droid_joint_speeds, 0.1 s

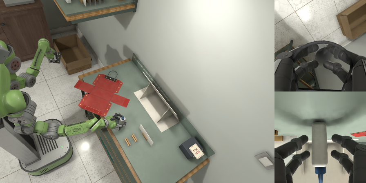R joints 29 -14 50 84 47 -80 -92, 617 -385 870, 84 -3 -54, 4 100 0, 45, tips 18 -30 146, 18 30 147, -18 30 147, -18 -30 147. L joints 40 -29 71 82 48 -137 -110, 382 467 815, 19 22 -96, 48 83 29, 14, tips 18 19 145, 18 -11 143, -18 -11 141, -18 14 141. Torso joints 577. Base. Camera 247 -851 2108, 41 42 -81, 84 -52 15

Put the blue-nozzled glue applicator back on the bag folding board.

[0.00, 0.00, 0.00, 0.00, 0.00, 0.00, 0.00, 0.79, 0.000, 0.047, 0.000, 0.000, -0.046, 0.000, 0.000, -0.047, 0.000, 0.000, 0.046, 0.000, -0.53, 0.33, 0.28, -0.67, -0.07, -0.15, 0.99, 1.00, 0.000, -0.015, 0.001, 0.000, 0.000, 0.000, 0.000, 0.000, 0.000, 0.000, -0.010, -0.005, 0.000, 0.000, 0.000, 0.00]
